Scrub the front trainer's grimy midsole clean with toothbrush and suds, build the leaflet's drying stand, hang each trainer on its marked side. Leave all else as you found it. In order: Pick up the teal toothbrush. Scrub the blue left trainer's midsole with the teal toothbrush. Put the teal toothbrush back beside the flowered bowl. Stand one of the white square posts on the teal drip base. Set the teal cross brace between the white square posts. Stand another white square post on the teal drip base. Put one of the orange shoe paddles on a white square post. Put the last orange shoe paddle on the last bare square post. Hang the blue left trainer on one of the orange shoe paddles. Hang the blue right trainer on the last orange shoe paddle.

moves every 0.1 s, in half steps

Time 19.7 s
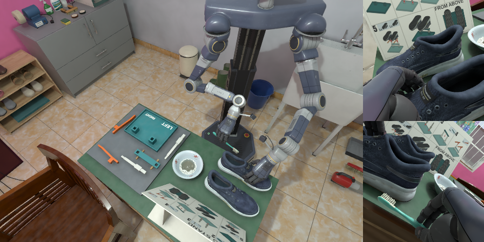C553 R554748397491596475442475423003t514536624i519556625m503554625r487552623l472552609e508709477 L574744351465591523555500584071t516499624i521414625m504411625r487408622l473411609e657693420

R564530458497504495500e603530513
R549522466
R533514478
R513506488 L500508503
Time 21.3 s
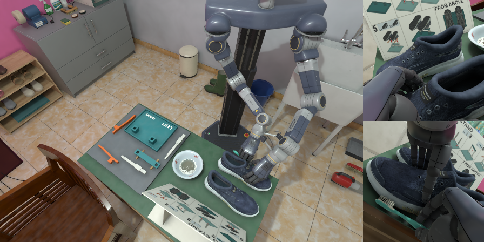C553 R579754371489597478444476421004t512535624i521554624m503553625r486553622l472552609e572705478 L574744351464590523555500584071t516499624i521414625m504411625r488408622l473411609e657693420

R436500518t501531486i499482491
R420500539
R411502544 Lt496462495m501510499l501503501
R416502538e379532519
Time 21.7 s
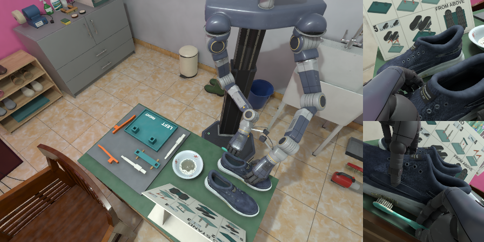C553 R563754378489597477444475421004t512534624i520553624m503553625r486553622l472552609e559711485 L574744351464591523554500584071t517498624i521413625m504411625r488408622l473411609e657693420

R431500530501500498500t503532486i500484493e365524499 L500508503500500500500
R442498524501498498500e350512474
R446496522500496500500e338496457 L502508504
R436498524500488500500t504532486i497487494e339474465
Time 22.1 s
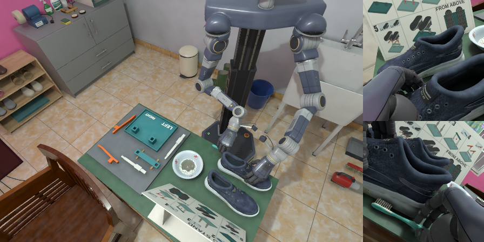C553 R550753383490596475447474419004t512534624i523552624m503553625r486553622l472552609e525714481 L574744351464590523554500584071t517499624i521414625m504411625r488408622l473411609e657693420

R425502528503482500500e349454487
R414504528503478500500e360440502
R406502522503476500500i499485492r502493497e372428515 Lt495461495r500505500
R431500524503482500500e412440521
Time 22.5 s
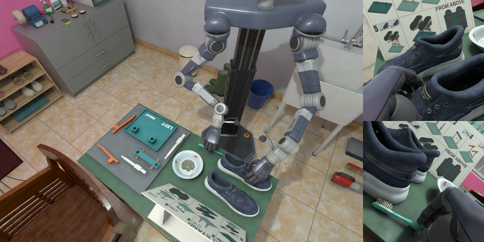C553 R532753388494597475461475411004t512534624i517553624m503553625r486553622l472552609e494701481 L574744351464591523554500584071t517499624i521414625m504411625r488409621l473411609e657693420

R477500533t505532486i501483492
R538502523500506500500i503482491
R591500500500522500500
R611498486502526501500t502533485i498485493m502492495r500496498e636578473
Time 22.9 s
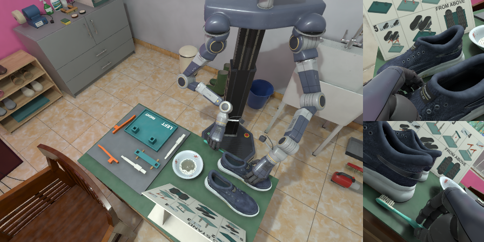C553 R543753390493597475454475415004t515534625i521553624m503552624r487550621l472552609e498704481 L574744351464591523554500584071t516499624i521414625m504411625r488409621l473411609e657693420

R598498482502522501500
R582500479500518500500
R575502475500514500500i500482492r501498499
R580504469e686506533
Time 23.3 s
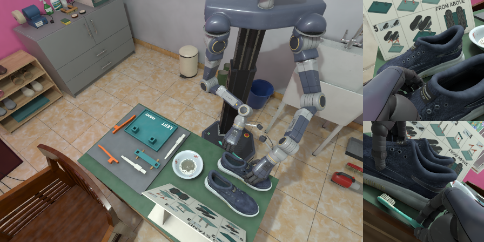C553 R561754385490597478444476421004t516534625i523554625m505553624r487551621l472552609e533714483 L574744351464591523554500584071t516499624i521414625m504411625r488409621l473411609e657693420

R585502460499502502500i499483492e666484508 Lt494462495i500520498
R591496444i495489495m500492496r501495498
R592496437i494492496
R548496446i495489495
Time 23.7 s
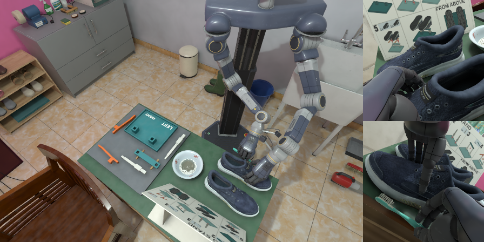C553 R581754373489597478443476421004t516535624i522555625m504553625r487551622l472552609e567708480 L574744351464590523554500584071t516499624i521414625m504411625r488408621l473411609e657693420

R486496464t501532485i497484492
R443500498t501530486i498481491m500491495
R424500529
R416500541t503531486i499484493r502492496
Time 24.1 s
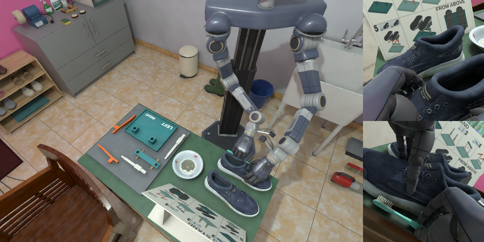C553 R570753375489597477444475421004t513535624i518554624m503553625r486553623l472552609e563709481 L574744351464590523554500584071t516498624i521413625m504411625r488408621l473411609e657693420

R413502541i501483492
R415500537e362524509
R418498532501498498500i498485493e329512483
R424498529500492500500e314490467
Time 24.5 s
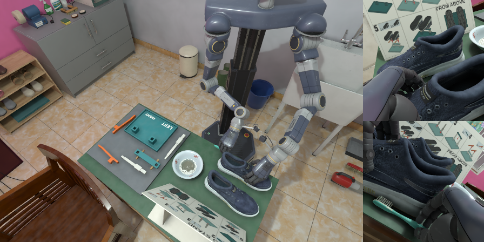C553 R552753383490597476445475420004t514535624i521554624m503553625r487553622l472552609e533714483 L574744351464590523554500584071t516499624i521414625m504411625r488408621l473411609e657693420

R428498525500484500500e327466470
R425500525503480500500
R415500524503478500500
R409502521501478498500
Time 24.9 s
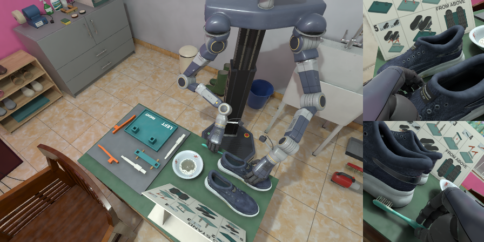C553 R536753388494597475459475412004t514535624i520554624m503553625r487553622l472552609e498704480 L574744351464590523554500584071t516499624i521414625m504411625r488408621l473411609e657693420

R442502526501486498500
R491502532
R553502515502512501500
R600500495502526501500t503531486i499483492r501496498
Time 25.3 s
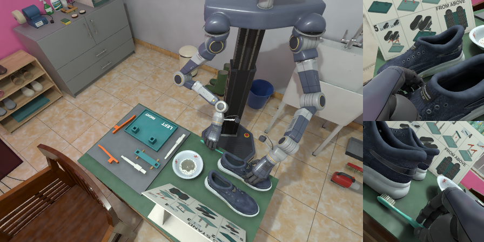C553 R539753391494597475457475413004t515535624i520555625m503552624r488550621l472552609e493700482 L574744351464591523554500584071t516499624i521414625m504411625r488409621l473411609e657693420

R611500486500526500500
R592500480500520500500i501481491r500497499 Lt493462495l502503501
R576500477500516500500i503480490r500498499
R573500474500512500500
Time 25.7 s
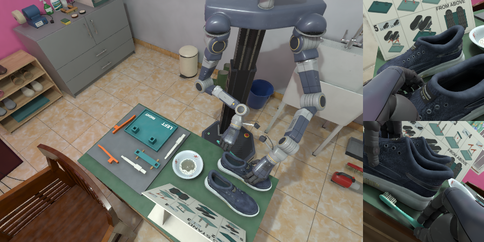C553 R558753386490597477445476420003t516535624i520554625m503552624r487549621l472552609e525714481 L574744351464590523554500584071t516499624i521414625m504411625r488409621l474411609e657693420

R576500471t502532485i501481491
R577500464i499484492
R582500452t501532485i498485493
R590498440497500500500
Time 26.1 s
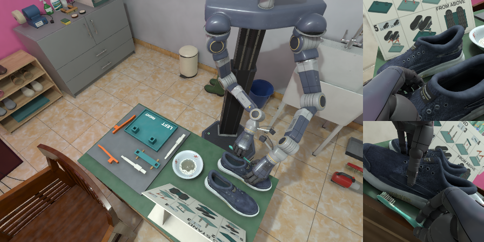C553 R576754377490597478443476421004t516535624i522554625m503552624r487550621l472552609e561710484 L574744351464590523554500584071t516499624i521414625m504411625r488408621l474411609e657693420

R553494446
R495494461e530486475
R449500495e494504510 Ll499503501
R427500526
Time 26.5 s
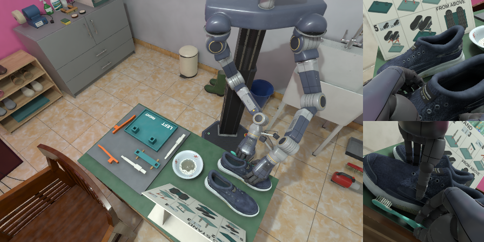C553 R575754372490597478444476421004t516534624i523553624m503553624r487552622l472552609e571706479 L574744351464590523554500584071t516499624i521414625m504411625r488408621l474411609e657693420

R418498542i497487494
R413500541
R431500530
R454498519500500500500i499485493r501494497
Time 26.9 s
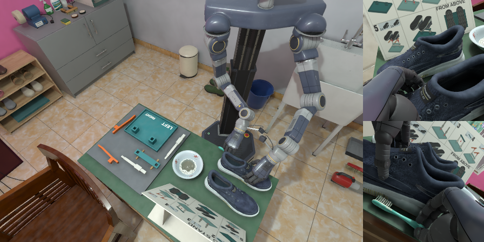C553 R559754380490597477444475421004t515535624i521553624m503553625r487553622l472552609e553712487 L574744351464590523554500584071t516499624i521414625m504411625r488408621l474410609e657693420

R468500512e442510497
R473500513e447508496
R474498512500500500500i496488495e459504501
R475496510e497498516
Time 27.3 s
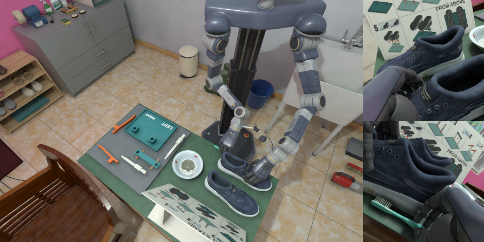C553 R554753382490597476445475420004t515534624i524553624m503553624r487553622l472552609e541714488 L574744351464590523554500584071t516499624i521414625m504411625r488408621l474410609e657693420

R470498513500496500500e538490539
R453500517500490500500i497487494e567480557
R439502521502486501500e569474555
R426502523502482501500e541478541
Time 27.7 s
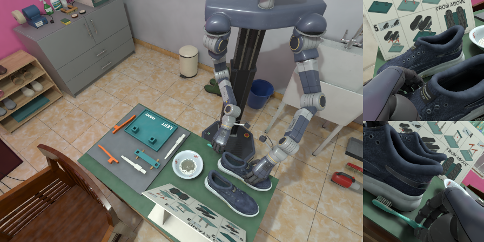C553 R543754386492597477452476416004t515534624i523553625m503553624r487553622l472552609e553710498 L574744351464590523554500584071t516499624i521414625m504411625r488408621l474410609e657693420

R413500520500478500500
R419498519499480502500t503532485i497485493
R459496525499490502500
R512500526500500500500
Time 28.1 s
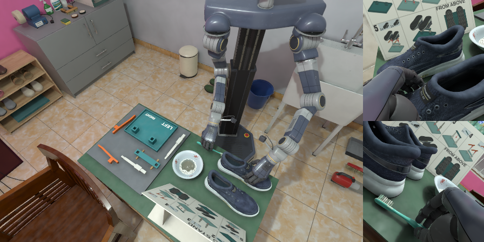C553 R531753391495597475462475411004t515535624i522554625m503553624r487551621l472552609e554708504 L574744351464591523554500584071t516499624i521414625m504411625r488408621l474410609e657693420

R559502515502510501500
R584498502502518501500i498483492m502491496e534492498
R592496495500522500500e521498489
R593496494500520500500i499482491r501497499e503506481
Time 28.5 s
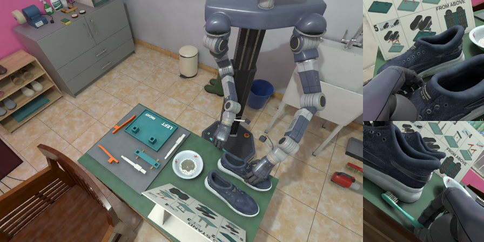C553 R549753392492597477451476416003t516536624i517555625m505552624r488549620l472552609e561706505 L574744351464590523554500584071t516499624i521414625m504411625r488408621l474410609e657693420

R590498494500518500500i503480490m500492496r500499500e505508473
R573498495497516500500
R540498497t500532485i495486493m500492496r501495498
R513498501i499483492r501496498
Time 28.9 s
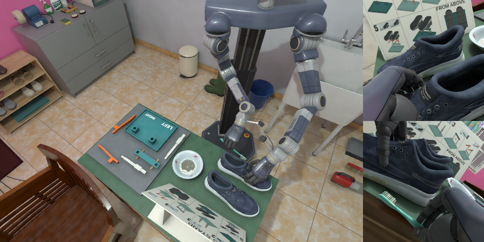C553 R562753390489597477444475421003t516535624i520555625m504552625r487550621l472552609e562707500 L574744351464590523554500584071t516499624i521414625m504411625r488408621l474410609e657693420

R500500503501500498500
R499500502
hold
hold
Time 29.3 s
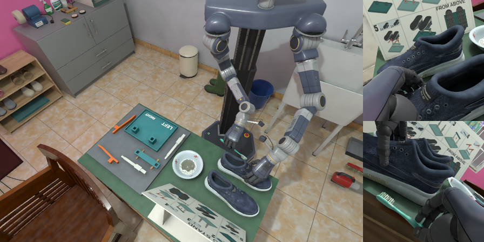C553 R562753390489597477444475421004t517535624i523555625m504553625r487550621l472552609e563707500 L574744351464590523554500584071t516499624i521414625m504411625r488408621l474410609e657693420

hold
hold
Re473512492
Re444524482
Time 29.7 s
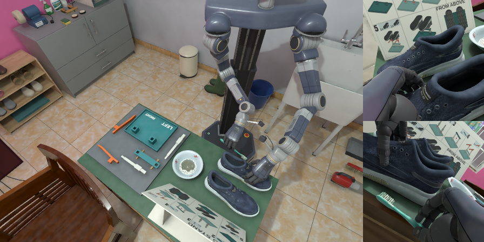C553 R562753390489597477444475421004t517535624i523555625m504553625r487550621l472552609e560708499 L574744351464590523554500584071t516499624i521414625m504411625r488408621l474410609e657693420

Re432526475
Rt499531486e432522472
Re436518467
Re441514467
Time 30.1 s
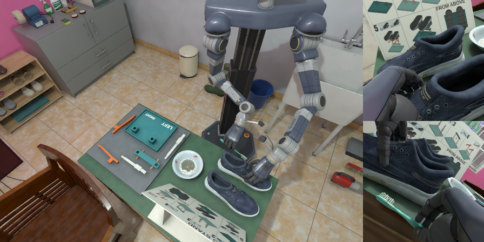C553 R562753390489597477444475421004t516535624i523555625m504553625r487551621l472552609e546712494 L574744351464590523554500584071t516499624i521414625m504411625r488408621l474410609e657693420

Re450510469
Re460506473
Re472504478
Re479502484
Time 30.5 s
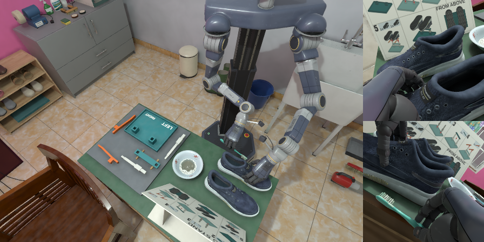C553 R562753390490597477444475421004t516535624i523555625m504553625r487551621l472552609e537714488 L574744351464590523554500584071t516499624i521414625m504411625r488408621l474410609e657693420

Li500520498r499505501l499504501
Re488502489
hold
hold
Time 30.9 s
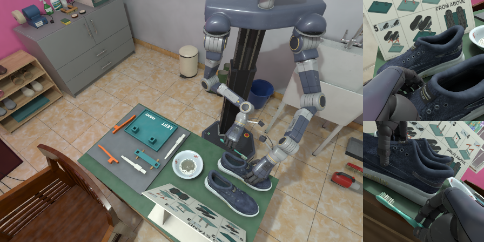C553 R562753390490597477444475421004t516535624i523555625m504553625r487551621l472552609e535714487 L574744351464590523554500584071t516499624i521414625m504411625r487408622l473411609e657693420

Re491500492 Lr500504500l499505501
hold
hold
hold
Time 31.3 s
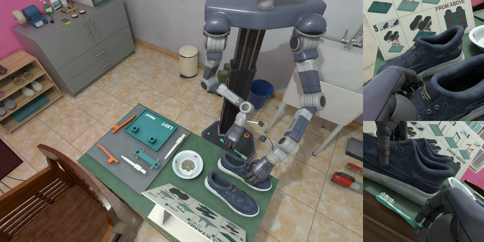C553 R562753390490597477444475421004t516535624i523555625m504553625r487551621l472552609e534714486 L574744351464590523554500584071t516499624i521414625m504411625r487408622l473411609e657693420

Ll500506501
Re492500493
hold
hold
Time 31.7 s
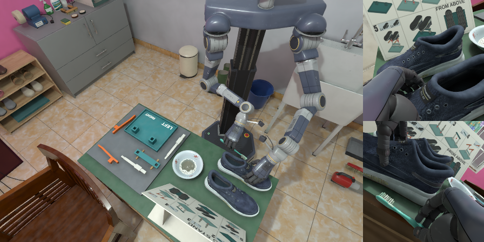C553 R562753390490597477444475421004t516535624i523554625m504553625r487551621l472552609e533714485 L574744351464590523554500584071t516499624i521414625m504411625r487408622l473411609e657693420

hold
R524500479
R548500457500498503500e530502439
R556500448502498504500i497482491m501491495
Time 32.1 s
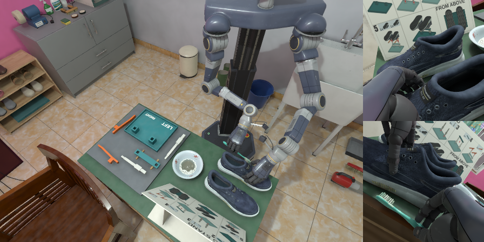C553 R567753385488597477444475421004t516535624i523555625m504553625r487551621l472552609e535714479 L574744351464591523554500584071t516499624i521414625m504411625r487408622l473411609e657693420

R563502446503496503500
R557500447
R546500450502498501500m500492496r500499500
R512498462
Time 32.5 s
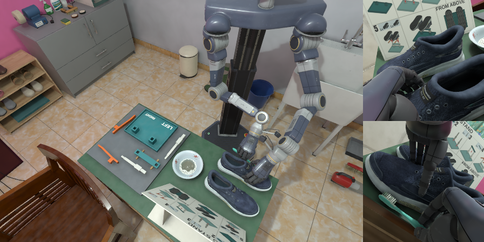C553 R579753373487597479446475419003t515535624i516554624m504553625r487550621l472552609e545712464 L574744351464590523554500584071t516499624i521414625m504411625r487408622l473411609e657693420

R472498478
R441500507m501491495r501495498
R424500532
R410502538t502533485i503484493
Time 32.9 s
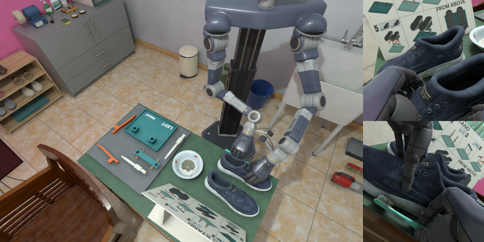C553 R567753376487597478447475419004t513534624i517553624m505552625r487552622l472552609e540714470 L574744351464590522553500585071t516498624i521413625m504411625r487408622l473411609e657693420

R408504539
R409502534501498498500
R410502533501494498500 Lt492463495i500521498r501505500l500507501
R410500533500484500500
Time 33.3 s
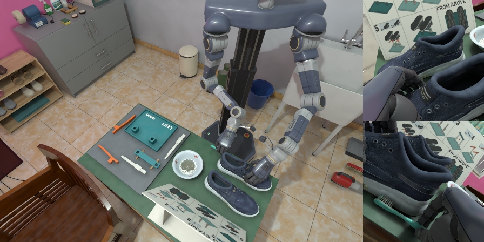C553 R547754383489597479450476417004t513534624i517553624m505553625r487552622l472552609e533714486 L574744351464591522553500585071t516499624i521414625m504411625r487409622l473412609e657693420

R409500531500476500500
R404500522500476500500
R407498515499478502500
R447496520t504533485r501493497
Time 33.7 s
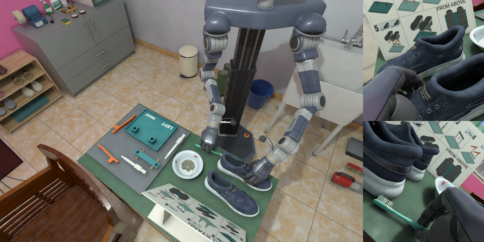C553 R528753388492597477465476409004t513534624i517553624m505553625r487552622l472552609e531711501 L574744351464591522553500585071t516499624i521414625m504411625r488409622l473412609e657693420

R502498525
R569502515500514500500
R618502499500526500500
R630498479500530500500t502533485i503483492m499492496r501497499
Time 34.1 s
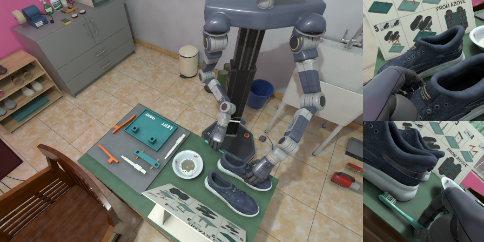C553 R544754390490597478455476414004t515534624i517553624m505552624r487549621l472552609e531711500 L574744351464591522553500585071t516499624i521414625m504411625r488409622l473412608e657693420

R627498468500528500500
R618498457499516502500
R610496450i503481491r501498499
R606496446
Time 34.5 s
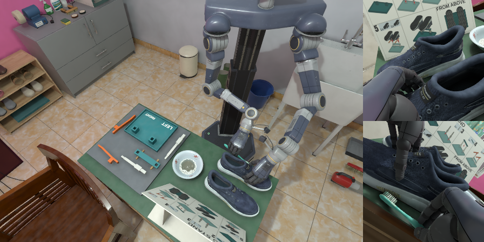C553 R570753379487597478446474420004t515535624i519554625m503552624r487550621l472552609e537714474 L574744351464591523553500584071t516499624i521414625m504411625r488409622l473412608e657693420

R593498446501500498500e556486408
R538498456t500532485i499484493r500496498 Lt491463495l500508502
R480498474
R438500504
